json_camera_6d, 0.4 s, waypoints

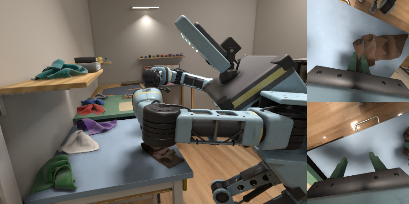R -1 68 962, 5 96 26, 7 26 -96, 67. L -4 188 784, 10 99 13, 27 10 -96, 9. Base. Camera 1162, -5 -97 -25
{"right": {"position": [-0.001, 0.068, 0.962], "rotation": [0.996, -0.064, 0.060, 0.074, 0.256, -0.964], "gripper": 0.067}, "left": {"position": [-0.004, 0.188, 0.784], "rotation": [0.957, -0.128, 0.261, 0.274, 0.098, -0.957], "gripper": 0.009}, "base": [0.000, 0.000, 0.000]}

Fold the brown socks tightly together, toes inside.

{"right": {"position": [-0.002, 0.068, 0.962], "rotation": [0.996, -0.064, 0.060, 0.074, 0.255, -0.964], "gripper": 0.067}, "left": {"position": [-0.025, 0.176, 0.810], "rotation": [0.949, -0.163, 0.269, 0.287, 0.099, -0.953], "gripper": 0.005}, "base": [0.000, 0.000, 0.000]}
